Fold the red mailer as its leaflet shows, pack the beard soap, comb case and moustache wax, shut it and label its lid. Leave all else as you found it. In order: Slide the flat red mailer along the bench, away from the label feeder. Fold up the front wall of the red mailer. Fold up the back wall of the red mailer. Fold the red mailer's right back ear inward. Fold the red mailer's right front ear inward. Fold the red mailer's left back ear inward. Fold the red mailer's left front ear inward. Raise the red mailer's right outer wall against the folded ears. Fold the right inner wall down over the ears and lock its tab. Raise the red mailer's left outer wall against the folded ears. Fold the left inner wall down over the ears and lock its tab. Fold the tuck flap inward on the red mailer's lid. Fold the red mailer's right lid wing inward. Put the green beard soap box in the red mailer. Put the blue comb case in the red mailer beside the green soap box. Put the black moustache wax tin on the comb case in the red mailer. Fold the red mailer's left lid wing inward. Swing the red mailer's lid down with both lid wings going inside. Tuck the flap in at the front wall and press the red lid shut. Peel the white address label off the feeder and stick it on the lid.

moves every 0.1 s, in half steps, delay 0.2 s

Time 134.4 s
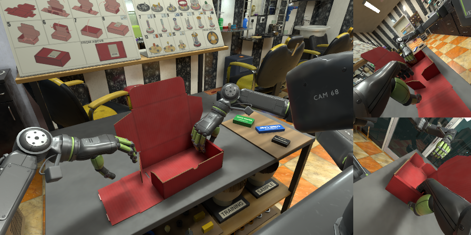C529 R526618400492600495420490441005t514541623i516559624m504562626r488561621l473564609e615586391 L460601359533592520422538451058t515490625i521417625m504416625r487416622l472414610e427586269

R500498496507488491500t500496502i501503501m500494500r500496500l500496500 L485570495486496524500
R498498496509486489500t499503499i499499500m500500499r501500500l500497500 L486580497483496528500
R498500496507490491500t501514495i499495498m500499498r501498500 L494570501485498526500
R500506498504494496500t502522491i500490497m500498498r500498499 L500540500491500515500
R502508498
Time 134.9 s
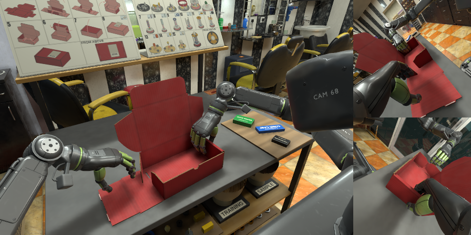C529 R526618400499600499424499435007t516538624i521561625m504559625r488558621l473559609e611585392 L457616358516598510418519446058t515490625i521417625m504416625r487416622l472414610e427587269

Ri500490497m501496499r500498499 L502498498500500502500
Le500494498
hold
hold
hold
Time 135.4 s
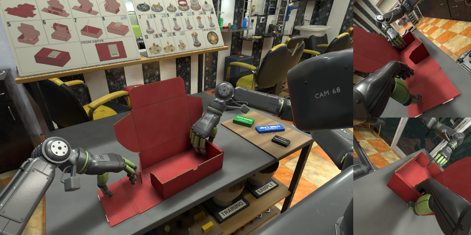C529 R526619400499600500425500433004t516541623i521561625m504559625r488557621l473558609e610584392 L456620358511599507417514446058t515490625i521417625m504416625r487416622l472414610e427587271

hold
hold
L504498502
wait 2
Re500510500 L506496501e500510504
L532496515497500506500e505506528
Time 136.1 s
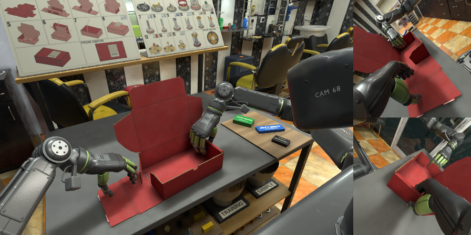C529 R526619400499600500426500433004t516541623i521561625m504559625r488557621l473558609e610584392 L457620358511599508417514446058t515490625i521417625m504416625r487416622l472414610e427586271

R504506500 L561496528493500511500e509494551
L572494539493500511500e512482557
L571498541495500507500
L565496542m501500500
L562498540l500498499
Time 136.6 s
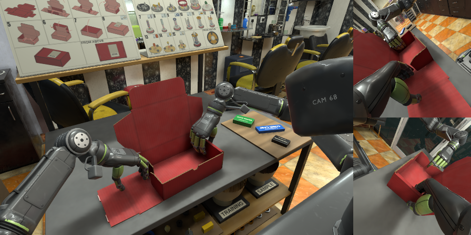C529 R526619400499600500426500433004t516541623i521561625m504559625r488557621l473558609e610585392 L467619364506600504416507446058t515490625i521417625m504416625r487416622l472414610e429586280

Rt500518492i499489496m500497499 L539500526500500502500
L513490507
L497452490
L490416477502500498500
L464422462503500494500
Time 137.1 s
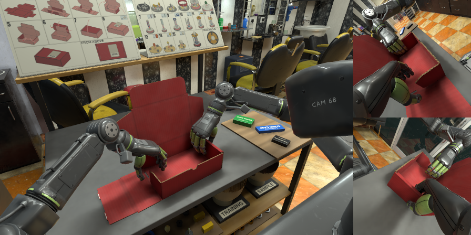C529 R526619400499600500426500433004t517541623i521561625m504559625r488557621l473558609e610585392 L478619372504600502416504446058t515490625i521417625m504416625r487416622l473414609e432585290

L436446448507500489500l500501500e477492436
L415474440509500487500e476504420
L407492437509500485500e479512416
L407506439508500483500
L409514441510500483500
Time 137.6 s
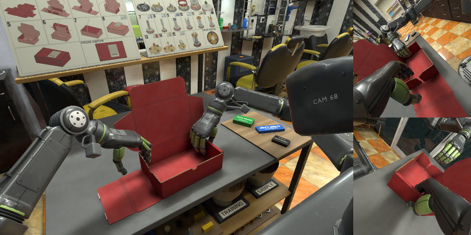C529 R526619400499600500425500433004t516541623i521561625m504559625r488557621l473558609e610585392 L466603361510599508417513446058t515490625i521417625m504416625r487416622l473414609e428581277

L410524443512500483500
L410532443512500481500
L412536443512502481500
L418534446510502483500
L450520467507500489500
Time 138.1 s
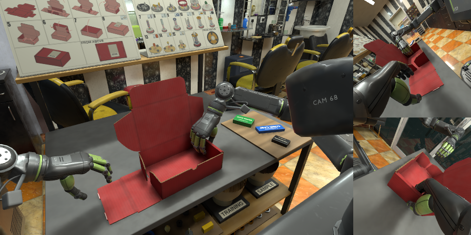C529 R526619400499600500425500433004t516541623i521561625m504559625r488557621l473558609e610585392 L442608345527595518421533448058t515490625i521417625m504416625r487416622l473414609e426587257

hold
hold
Rt499518492
hold
hold
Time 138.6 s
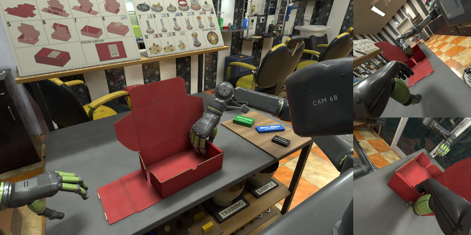C529 R526619400499600500425500433004t516541623i521561625m504559625r488557621l473558609e610585392 L431613337536590523424543451058t515490625i521417625m504416625r487416622l473414609e427590252

R506506499495500511500 L500500504e499496506
R508506499488500521500 L501502508500502500500e499496510
R512508501485502526500 L501502510500504500500
R512506501485502526500 L501502510
R512506499485502526500 L499502508500502500500
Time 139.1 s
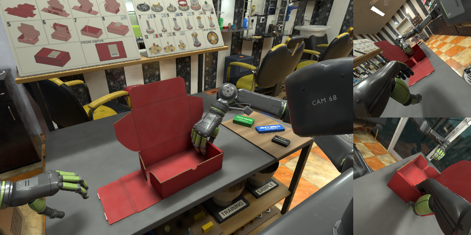C529 R526619400490599495426489434004t516542623i521561625m504559625r488557621l473558609e613587392 L430613338536591523424543451058t515490625i521417625m504416625r487416622l473414609e427589253

R514506499485502528500 L501502508500502500500
R514506499485500528500t500516493i500487496r501495498 L501502508500504502500
R512506499485500528500 L501502508
R510506497485502528500 L499504508500502500500
R510506497487502526500 L503504510500502500500
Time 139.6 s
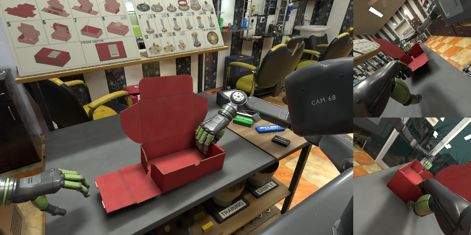C529 R528619400466592481432462438004t515542622i521562625m504560625r488558622l472559609e620596389 L429615341536591522422542454058t515490625i521417625m504416625r487416622l473414609e426590258

R506504497492500517500 L526506517
R504502498497500506500 L549506525
L557506530
L555506528
L536504516
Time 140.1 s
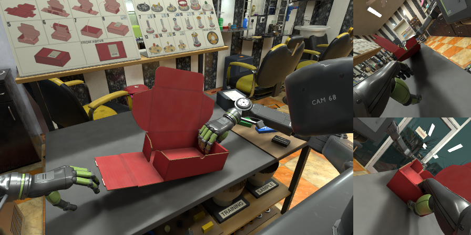C529 R529619400453584474438447442004t516542622i521562625m504560625r488558622l472559609e624602386 L436617346536591521421542455058t515490625i521417625m504416625r487416622l473414609e427591260

hold
L502496498500500500500
hold
R500502496502500498500t500515493r500496498l501498499 L506498501
R495500492512500481500 L531494513e500496504
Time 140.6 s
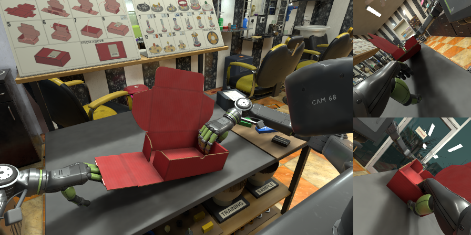C529 R529619400453584474438447442004t516542622i521562625m504560625r488558622l472559609e624602386 L442618349536591521421542455058t515490625i521417625m504416625r487416622l473414609e427593262

R489500489522500462500 L559490522e499494512
R487502487527500453500l501500500e470442519 L569488527500498500500e499496514
R485504488531502451500m500497499r500498499l499501501 L567488527m499500500
R483508488531502451500 L544470518
R482510486531500451500t500519492i499491497m500499500 L521456508
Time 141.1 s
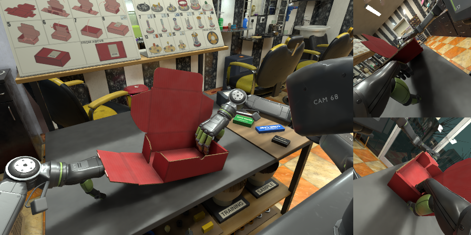C529 R528619399478597490427476436004t516540623i521560625m504558625r488556620l474558608e620594389 L454616355536591521422542454058t515490625i521417625m504416625r487416622l473414609e427592263

R480512486531500451500 L515452509
R483512488528500455500i500494498m500501500l500499500 L523458512
R491512493514500476500 L534468517m500498501
R500510498498502500500t500523491 L540478522500500498500
R504508502489502513500m500496499 L547484525
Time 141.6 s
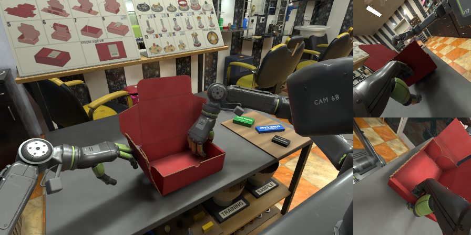C529 R525619397515598514426521436006t516537623i521558623m504558624r488555620l472558609e605581392 L460607358536591522422542454057t515490625i521417625m504418625r487416622l473414609e427590268

R504508502486500518500e524518500 L549490525502500498500e504498524
R504508500486500518500e524516498 L547502523504500496500e504502524
R502508500488502515500 L544512522m501497500e504504520
R502508498493502509500 L542522522498500502500i500495500m501495500
Rt500519492i499492498m500496498 L538526520495500511500
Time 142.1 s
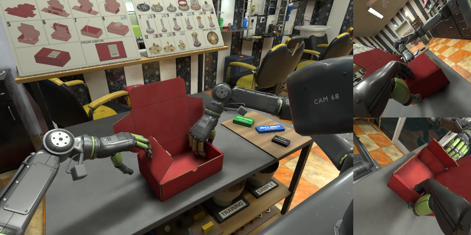C529 R525619398507600506424509436004t516539623i521559624m504558625r488556620l472557609e608583392 L471603365538590523423544454054t515490625i521420625m504420625r487416622l473414609e428589274

R500508498 L525526511488500521500m500495500
L510522503483500528500i500501500
L502520498481500532500i500501500
L496524496481500534500m500499501
L489528493481500532500m500500501
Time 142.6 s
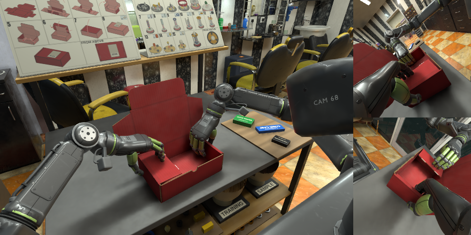C529 R525619398503600503423504436004t515540623i521560625m504559625r488557621l472557609e610584392 L479609369526595515418531451059t515490625i521416625m504415625r487416622l473414609e429587282

L485532489483500530500m499501501
L487522491490500519500m499502500
L494508497i500502500m499502500
Lm500502500
Li500503501m500503500
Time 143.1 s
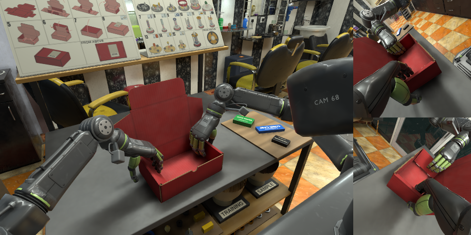C529 R525619398503600503423504436004t515540623i521560625m504559625r488557621l472557609e610584392 L475616367500600500414500449060t515490625i521415625m504414626r487416622l473414609e431581287

hold
hold
Rm501494497
Lm501502500
Lt502486500i500499500m500500499r500508500l498509501
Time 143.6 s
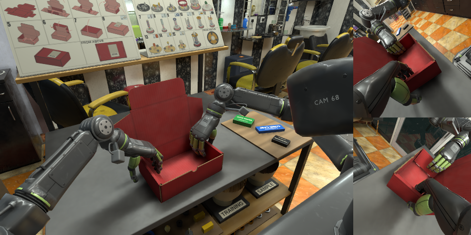C529 R525619398503600503423504436004t515540623i521560625m504559625r488557621l472557609e610584392 L475616367500600500414500449058t515490625i521417626m504416626r487416622l473414609e431581287

Lt500487501r497505501
Lt500487501i500509500m500507500r497507501l499509501
Lt501488500m500507501r497507500l499509500
Lt502487499r498508500l500509500
Lt502486499r499509499l500509500
R500508498500500500500 Lt501490499i500505500m500502500r500508499l500509499
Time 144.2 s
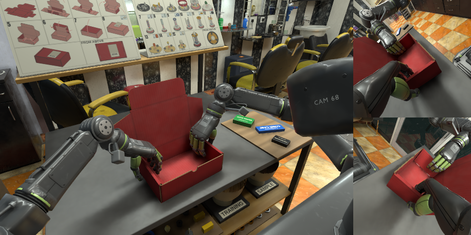C529 R525619398503600503423504436004t515540623i521560625m505559625r488557621l472557609e610584392 L475617367500600500414500449037t516473625i521421626m504421626r484424623l471427610e431581287

Li500505500m500502500l501509499
Li500505500l501509499
Lt500494498i500505499l501508498
Lt499492497i500505499l501508498
Lt499491497r500504499l501508498
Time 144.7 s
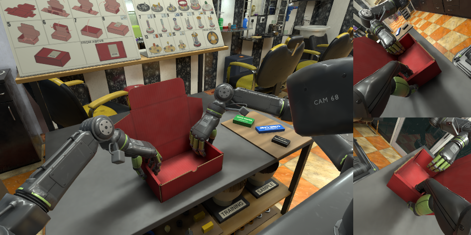C529 R525619398502600503423504436004t515540623i521560625m505559625r488557621l472557609e610584392 L475617367500600500414500450022t518462625i521427626m504424626r483430622l471437610e431581287

Lt498490497i500505500r500505499l502508498
Rt501518493m500494497r500497499 L498498498505498491500t498502500i500502500m500507499r504502500l502502500
L494500497514500476500e489520469
L491504495519500466500m500507499l502502500
L493506495520500464500m500506500
L494506497517500472500t499500500m500502500
